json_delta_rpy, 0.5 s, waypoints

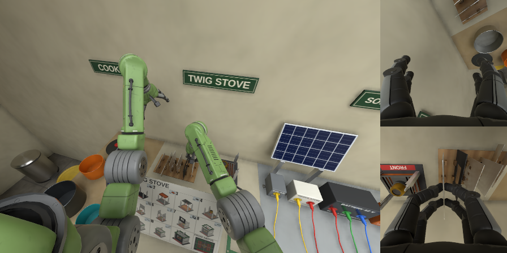R 567 72 166, 19 3 -98, 3 100 3, 0, tips 18 -5 146, 18 6 146, -18 6 146, -18 -5 146. L 641 297 429, 45 7 -89, -71 63 -30, 126, tips 18 74 147, 18 -74 147, -18 -74 147, -18 74 147. Base. Camera 117 17 812, 73 13 -67, 18 -98 0

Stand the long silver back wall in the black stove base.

{"right": {"position": {"x": 14.1, "y": -54.3, "z": 130.2}, "rotation": {"roll": -5.4, "pitch": -10.9, "yaw": 30.7}, "thumb": {"thumb_x": 0.0, "thumb_y": 25.2, "thumb_z": -16.7}, "index": {"index_x": 0.0, "index_y": -34.8, "index_z": -25.7}, "middle": {"middle_x": 0.0, "middle_y": -34.7, "middle_z": -25.6}, "ring": {"ring_x": 0.0, "ring_y": 35.5, "ring_z": -26.5}}, "left": {"position": {"x": -0.3, "y": -0.4, "z": 0.3}}, "base": {"forward": 0.1, "left": 0.1, "turn_left": 0.0}}
